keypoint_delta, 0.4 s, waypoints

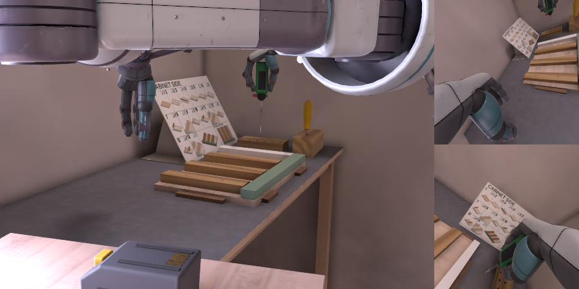R 153 159 1682, 0 100 6, -89 -3 45, 37, tips 12 28 152, 30 81 154, 7 91 155. L -170 194 1036, 0 100 0, 38 0 -93, 60, tips 21 -18 154, 29 -98 155, 6 -98 154. Base. Camera 1259, 0 21 98, 100 0 0

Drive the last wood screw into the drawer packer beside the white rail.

R484500375487499505514500491t506533491i499480494m500486495 L500500500499501504502501495t501500500i500500500m500500500 B500500500
